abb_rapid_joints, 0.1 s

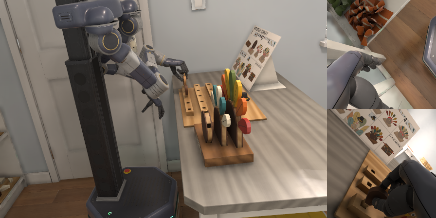R joints -42 41 -60 83 -25 -107 74, 330 199 842, 37 -8 -92, 92 18 35, 3, tips 15 33 125, 16 58 126, 6 44 74, -10 40 66, -21 39 60. L joints -5 -44 36 94 38 -50 -44, 92 360 562, -42 0 -91, -91 0 42, 96, tips 15 12 123, 21 -106 124, 4 -106 125, -13 -107 122, -28 -104 102. Torso joints 520. Base. Camera 469 -1275 1310, -17 90 -40, 99 13 -11
T_ROB_R: MoveAbsJ [-42.1,41.0,-59.7,83.4,-25.0,-106.7,74.1], vmax, fine, tool0;
T_ROB_R: g_MoveTo 2.7;
T_ROB_R: Set_thumb [14.9,33.3,124.8];
T_ROB_R: Set_index [15.7,58.3,126.0];
T_ROB_R: Set_middle [5.8,43.6,73.9];
T_ROB_R: Set_ring [-9.7,40.4,66.2];
T_ROB_R: Set_little [-21.1,38.7,59.6];
T_ROB_L: MoveAbsJ [-4.9,-44.1,36.0,94.1,38.1,-50.0,-43.7], vmax, fine, tool0;
T_ROB_L: g_MoveTo 96.0;
T_ROB_L: Set_thumb [15.1,12.1,123.1];
T_ROB_L: Set_index [21.1,-105.7,124.2];
T_ROB_L: Set_middle [4.0,-106.2,125.3];
T_ROB_L: Set_ring [-12.5,-106.9,121.5];
T_ROB_L: Set_little [-28.1,-104.4,102.2];
Set_torso [520.1];
Set_base [0.0,0.0,0.0];

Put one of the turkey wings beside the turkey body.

T_ROB_R: MoveAbsJ [-42.0,41.0,-59.6,83.5,-24.9,-106.7,74.0], vmax, fine, tool0;
T_ROB_R: g_MoveTo 0.0;
T_ROB_R: Set_thumb [16.4,47.5,119.8];
T_ROB_R: Set_index [18.2,45.3,121.0];
T_ROB_R: Set_middle [6.8,43.5,70.9];
T_ROB_R: Set_ring [-9.7,40.4,63.2];
T_ROB_R: Set_little [-20.7,38.7,57.0];
Set_base [0.0,0.1,0.0];
